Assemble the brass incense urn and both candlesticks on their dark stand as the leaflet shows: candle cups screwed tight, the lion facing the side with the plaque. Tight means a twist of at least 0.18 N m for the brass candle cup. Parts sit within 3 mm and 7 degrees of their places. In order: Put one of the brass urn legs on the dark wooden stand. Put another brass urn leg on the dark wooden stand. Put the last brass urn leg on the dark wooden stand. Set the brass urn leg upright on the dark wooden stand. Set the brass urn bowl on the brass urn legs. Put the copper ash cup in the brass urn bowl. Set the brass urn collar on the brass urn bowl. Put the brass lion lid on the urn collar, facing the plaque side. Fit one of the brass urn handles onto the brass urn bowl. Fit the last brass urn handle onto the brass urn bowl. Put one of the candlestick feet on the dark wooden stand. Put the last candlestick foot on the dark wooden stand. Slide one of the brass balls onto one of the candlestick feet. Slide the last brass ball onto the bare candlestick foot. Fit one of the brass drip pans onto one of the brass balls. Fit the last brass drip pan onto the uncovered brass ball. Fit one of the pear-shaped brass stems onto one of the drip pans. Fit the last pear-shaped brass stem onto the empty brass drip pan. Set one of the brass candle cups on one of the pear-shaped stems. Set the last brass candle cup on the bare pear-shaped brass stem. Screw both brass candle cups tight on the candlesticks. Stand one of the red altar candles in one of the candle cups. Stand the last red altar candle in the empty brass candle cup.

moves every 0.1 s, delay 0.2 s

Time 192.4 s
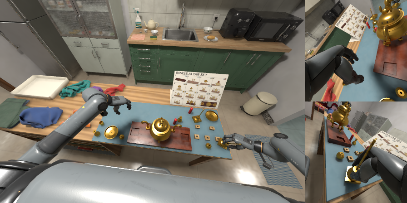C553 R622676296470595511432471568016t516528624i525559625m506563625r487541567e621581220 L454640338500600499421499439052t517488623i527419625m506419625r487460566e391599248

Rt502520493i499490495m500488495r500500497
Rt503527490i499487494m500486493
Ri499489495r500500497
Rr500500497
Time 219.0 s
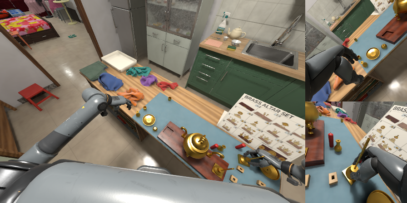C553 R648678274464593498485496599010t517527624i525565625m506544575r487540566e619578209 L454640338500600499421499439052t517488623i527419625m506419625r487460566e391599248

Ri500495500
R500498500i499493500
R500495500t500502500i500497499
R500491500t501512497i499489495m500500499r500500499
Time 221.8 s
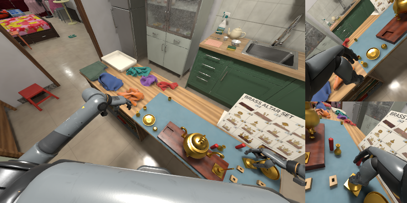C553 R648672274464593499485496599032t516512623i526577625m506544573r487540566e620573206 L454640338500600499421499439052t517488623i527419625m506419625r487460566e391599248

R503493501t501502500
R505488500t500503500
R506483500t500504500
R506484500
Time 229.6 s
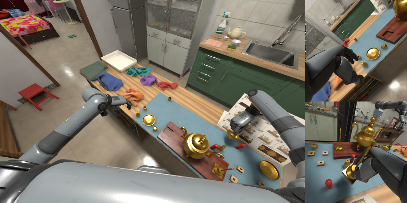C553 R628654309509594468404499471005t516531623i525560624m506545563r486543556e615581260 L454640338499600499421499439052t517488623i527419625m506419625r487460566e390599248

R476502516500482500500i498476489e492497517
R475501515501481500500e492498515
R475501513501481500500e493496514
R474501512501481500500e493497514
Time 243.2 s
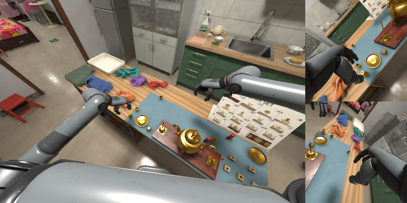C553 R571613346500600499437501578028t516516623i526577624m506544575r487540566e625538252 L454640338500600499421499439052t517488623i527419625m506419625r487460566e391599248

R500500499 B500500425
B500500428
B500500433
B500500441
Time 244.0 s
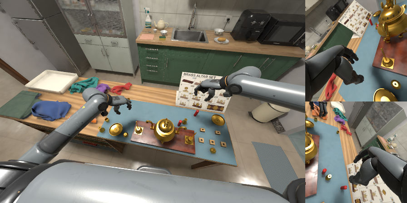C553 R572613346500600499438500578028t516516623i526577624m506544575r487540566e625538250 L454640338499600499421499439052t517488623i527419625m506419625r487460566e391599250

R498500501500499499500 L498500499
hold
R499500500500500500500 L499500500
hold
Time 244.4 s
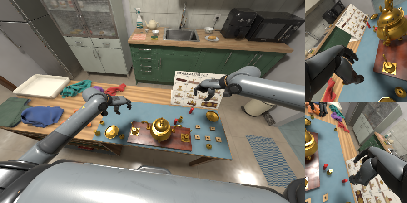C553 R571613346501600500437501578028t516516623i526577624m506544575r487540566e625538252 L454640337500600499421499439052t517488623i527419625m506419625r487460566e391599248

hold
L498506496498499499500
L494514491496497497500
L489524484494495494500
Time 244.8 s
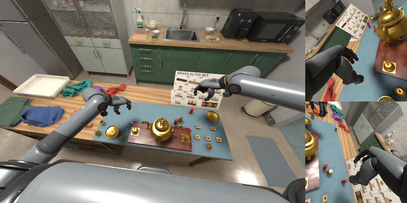C553 R571613347500600500437501578028t516516623i526577624m506544575r487540566e625538252 L454641337500600498421499439052t517488623i527419625m506419625r487460566e390599247

L485533477492493493500
L483538473490492491500
L483540473489492490500
L483541474490492490500
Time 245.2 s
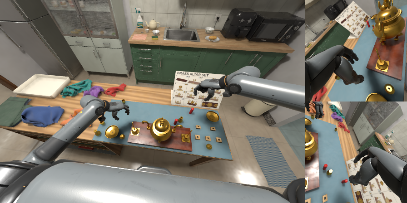C553 R571613347500600500437501578028t516516623i526577624m506544575r487540566e625538252 L448654328512598487427499431052t517488623i527419625m506419625r487460566e391600237

L485540475491492491500
L488536477492493492500
L492530482494495493500
L496521488496497496500
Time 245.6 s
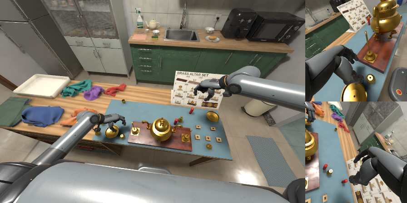C553 R571613346500600500437501578028t516516623i526577624m506544575r487540566e625538252 L443669317526594477435499424052t517488623i527419625m506419625r487460566e394600228

L499512494
L500505497
L500502499500500500500
L500500500
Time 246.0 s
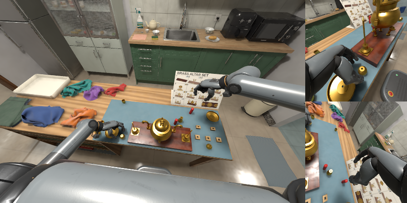C553 R571613346501600500437501578028t516516623i526577624m506544575r487540566e625538252 L442677313532591473438498422052t517488623i527419625m506419625r487460566e395601227

hold
hold
hold
L501502500
L503505499
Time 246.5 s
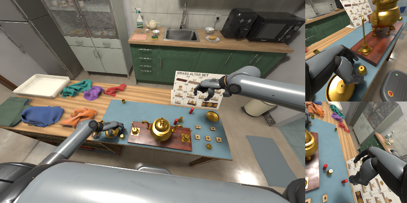C553 R571613346501600500437501578028t516516623i526577624m506544575r487540566e625538252 L442677313532591473438498422052t517488623i527419625m506419625r487460566e395602227

L505510498500500499500
L506513497
L506514497
L505513497t500496500i500503500m500503500
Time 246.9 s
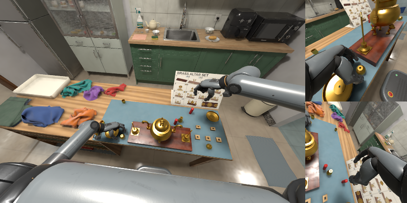C553 R571613347501600500437501578028t516516623i526577624m506544575r487540566e625538252 L443681312532591473438499422052t517488623i527419625m506419625r487460566e397603228

L503510497t500494500i500505500m500505500
L502507497i500505500m500505500
L502503499t500496500i499505500m500505500
Lt500496500i499506500m500505500
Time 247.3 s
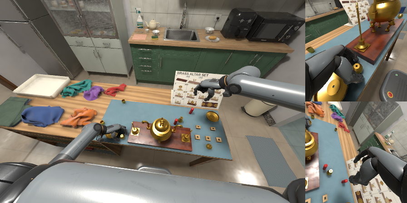C553 R571613346501600500437501578028t516516623i526577624m506544575r487540566e625538252 L445686310532591473438499422042t517483623i526424625m506424625r487460566e398605228

L500500500i499506500m500505500
Lt500496500i499506500m500505500
Lt500501500i499506500m500505500
Li500502500m500505500
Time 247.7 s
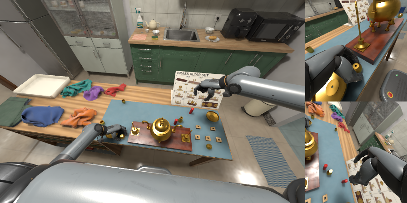C553 R571613347501600500437501578028t516516623i526577624m506544575r487540566e625538252 L445686311532591473438499422034t517480624i526431625m506430625r487460566e398605228

Lt501494499i500504499m500502499
Lt501485497i500505498m500503498r500500497
Lt502480496i499508498m500506497
Lr500500497
Li499509498m500508498r500500497
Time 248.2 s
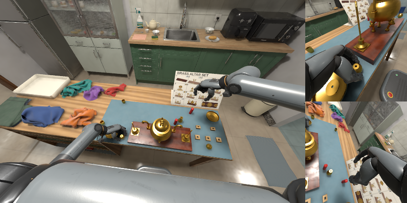C553 R571613346501600500437501578028t516516623i526577624m506544575r487540566e625538252 L445686310532591473438499422032t517479623i525432625m506431624r487460565e398605228

Lr500500497
Lr500500497
hold
Lr500499497
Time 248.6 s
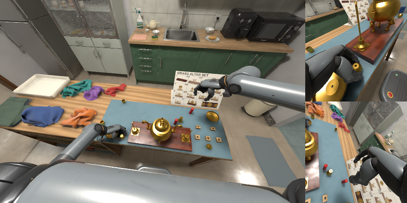C553 R571613346501600500437501578028t516516623i526577624m506544575r487540566e625538252 L445686310532591473438499422031t517479623i525432625m506431625r487460561e398605228

L500498500501500500500
L501495500
L501491500t501483496r500499499
L500487500
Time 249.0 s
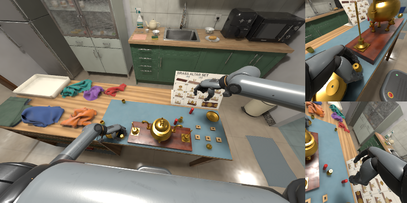C553 R571613346501600499437501578028t516516623i526577624m506544575r487540566e625538252 L446684310532591474438500422031t517479623i525432625m506431625r487459558e398604227

L499487500
L500489500
L500493500
hold
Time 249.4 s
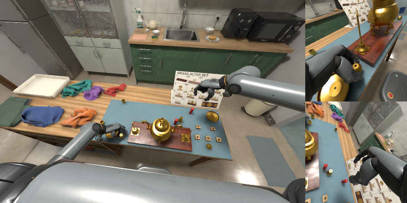C553 R571613346501600500437501578028t516516623i526577624m506544575r487540566e625538252 L445680311532591474438500422031t516479623i525432625m506431625r487458557e397603226

hold
hold
L501490500500501500500
L502479501500503500500
L503464502500505500500
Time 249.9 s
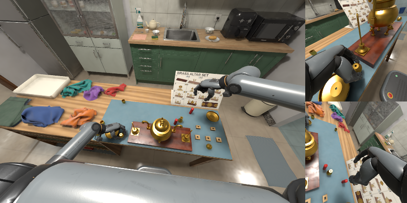C553 R571613346501600500437501578028t516516623i526577624m506544575r487540566e625538252 L445679310532591474438500422031t516479623i525432625m506431625r487458557e396602226

L505451503500507500500e488489503
L507443505500509500500
L510442507500509500500
L516445511499509500500
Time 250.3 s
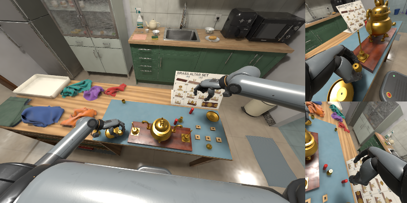C553 R571613346501600499437501578028t516516623i526577624m506544575r487540566e625538252 L447661312530591471431500427031t516479623i525432625m506431625r487458557e391597227

L521452514499509500500
L525467517500507499500t503483497m500508497r500499499
L526482518500506499500
L520493514499504500500
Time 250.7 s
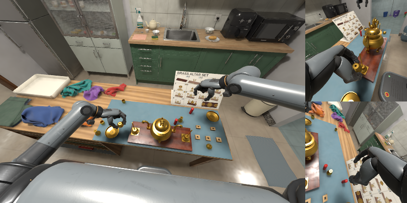C553 R571613346501600500437501578028t516516623i526577624m506544575r487540566e625538252 L456639318525591467422499438031t516479623i525432625m506431625r487458557e388595239

L512499509500502500500
L506501503
hold
hold
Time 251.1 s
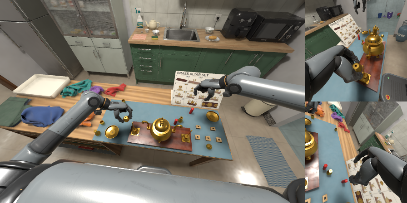C553 R571613346501600499437501578028t516516623i526577624m506544575r487540566e625538252 L462637322524591466419499441031t517479624i525432625m506431625r486457556e389597247

L500499500
hold
hold
hold
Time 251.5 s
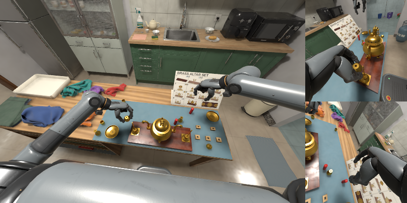C553 R571613346501600500437501578028t516516623i526577624m506544575r487540566e625538252 L462637322524591466419500441031t517479624i525432625m506431625r486457556e389597247

hold
L504500498
L508502496499500500500
L513503494499500501500
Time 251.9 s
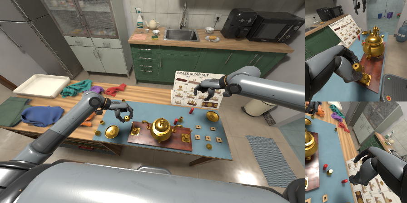C553 R571613346501600500437501578028t516516623i526577624m506544575r487540566e625538252 L463638321524591466419499441031t517479624i525432625m506431625r486457556e389597247

L515503493499500501500
L511503493
L504503495
hold
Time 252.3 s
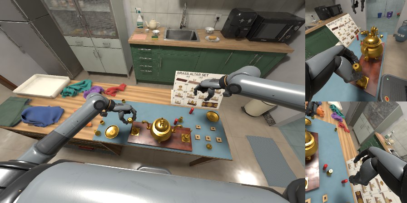C553 R571613346500600499437501578028t516516623i526577624m506544575r487540566e625538252 L468639319523591465419498441031t517479624i525432625m506431625r486457556e390599247

hold
hold
hold
hold
L501500500499500500500
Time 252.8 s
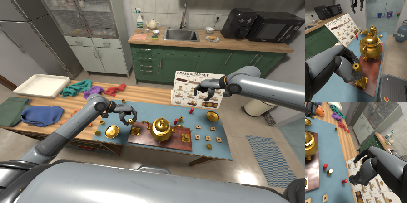C553 R571613346501600499437501578028t516516623i526577624m506544575r487540566e625538252 L468640318523591465419498441031t517479624i525432625m506431625r486457556e390599246

hold
L501501500
L502502501
L502503501
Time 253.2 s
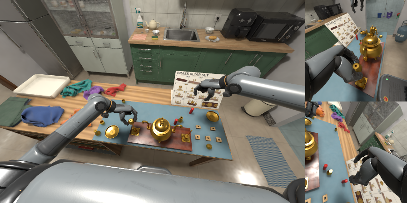C553 R571613346501600500437501578028t516516623i526577624m506544575r487540566e625538252 L468640318523590464419497441031t517479624i525432625m506431625r486457556e391599247

L501503501
L501502501
L500502500t501483496
L499502500
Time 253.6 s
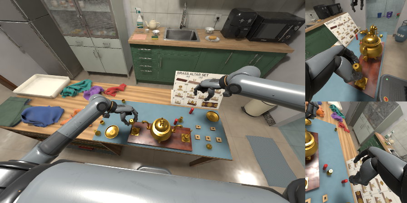C553 R571613346501600500437501578028t516516623i526577624m506544575r487540566e625538252 L469642319523590464419497441031t517479624i525432625m506431625r486457556e391600247

L500503500
L500502499
hold
hold
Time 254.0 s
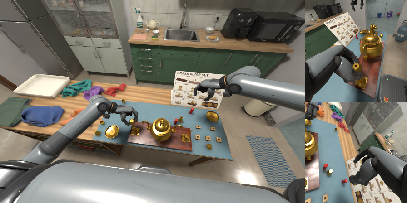C553 R571613346501600500437501578028t516516623i526577624m506544575r487540566e625538252 L469643319523590464419497441031t516479624i525432625m506431625r486457556e391600247

hold
L500505500
L500512500
L500520500
L500525499
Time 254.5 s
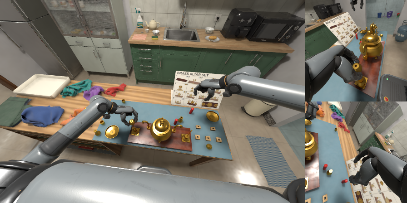C553 R571613346501600500437501578028t516516623i526577624m506544575r487540566e625538252 L469645319523590464419497441031t516479624i525432625m506431625r486457556e392600247

L499527499
L499527500
L500527500
L499527499
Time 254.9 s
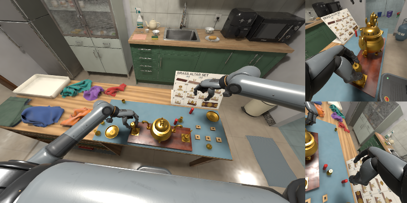C553 R571613346501600500437501578028t516516623i526577624m506544575r487540566e625538252 L469656318524590464419498441031t516478623i525432625m506431625r486457556e394603246

L499523499
L499518500
L499511500
L500505499
